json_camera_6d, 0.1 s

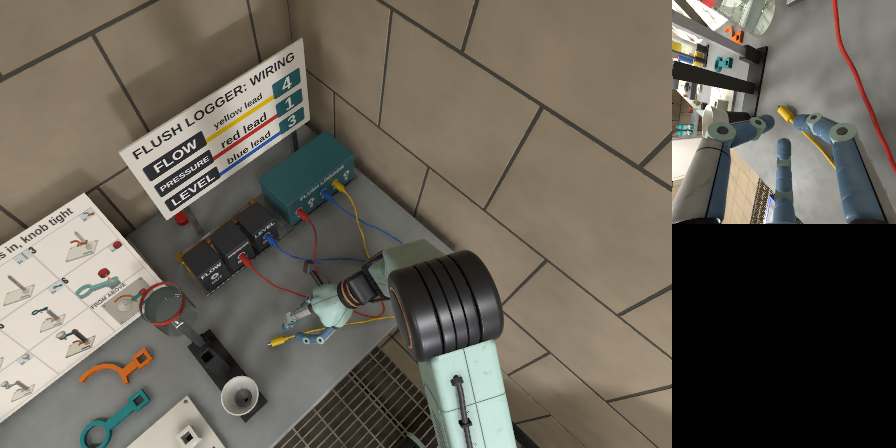R -87 218 950, -72 51 47, 63 20 75, 26, tips 0 -21 146, 18 11 147, -18 11 147. Base. Camera 995, -1 -48 -88
{"arm": {"position": [-0.087, 0.218, 0.950], "rotation": [-0.292, -0.839, 0.460, 0.626, 0.196, 0.755], "gripper": 0.026, "thumb": [0.000, -0.021, 0.146], "index": [0.018, 0.011, 0.147], "middle": [-0.018, 0.011, 0.147]}, "base": [0.000, 0.000, 0.000]}

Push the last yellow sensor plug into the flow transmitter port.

{"arm": {"position": [-0.091, 0.223, 0.953], "rotation": [-0.311, -0.833, 0.457, 0.618, 0.188, 0.763], "gripper": 0.026, "thumb": [0.000, -0.021, 0.147], "index": [0.018, 0.011, 0.147], "middle": [-0.018, 0.010, 0.146]}, "base": [0.000, 0.000, 0.001]}
